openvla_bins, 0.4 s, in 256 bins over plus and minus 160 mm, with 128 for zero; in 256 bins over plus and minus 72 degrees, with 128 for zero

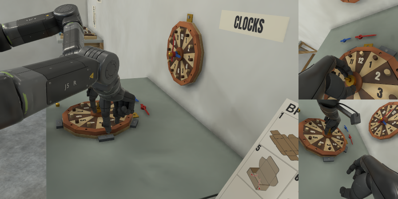R -101 68 675, -6 92 39, 31 -35 88, 23, tips 15 20 125, 15 73 125, 7 43 74, -10 40 66, -21 39 60. L -196 30 923, -6 92 39, -38 34 -86, 24, tips 15 -26 125, 24 -65 126, 6 -65 126, -10 -40 66, -22 -39 59. Base. Camera 455, 5 -92 -39

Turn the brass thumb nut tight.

128 128 128 128 128 128 60 128 128 128 128 128 128 128 128 128 128 128 128 128 128 128 129 128 129 124 193 156 21 128 119 126 127 133 126 128 129 127 128 128 126 129 128 126 128 128 128
